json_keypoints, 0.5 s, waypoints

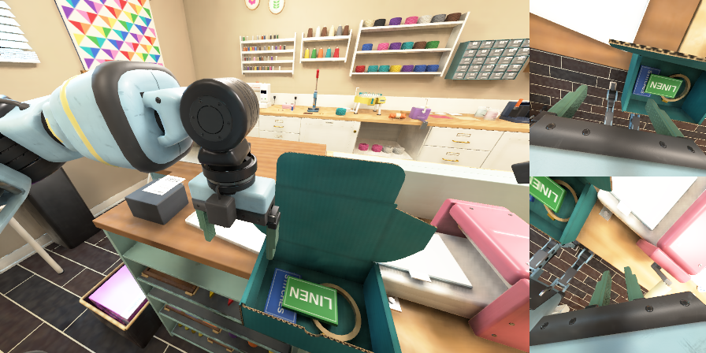R 400 -238 1022, 1 0 -100, 77 -64 0, 24. L 411 134 994, 0 0 -100, -1 -100 0, 103. Base. Head 18 30. Camera 229 28 1239, 82 27 -50, 31 -95 0
{"right": {"points": [399.7, -238.1, 1141.5, 383.5, -224.0, 1021.4, 417.4, -252.0, 1021.6]}, "left": {"points": [410.9, 134.2, 1113.5, 410.7, 72.2, 993.8, 411.4, 195.2, 993.3]}, "base": [0.0, 0.0, 0.000], "head": [0.316, 0.523]}

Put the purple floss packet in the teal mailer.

{"right": {"points": [399.5, -237.9, 1141.8, 383.3, -223.8, 1021.7, 417.1, -251.9, 1021.9]}, "left": {"points": [459.8, 248.4, 1107.0, 470.1, 185.5, 988.2, 476.4, 308.3, 987.3]}}
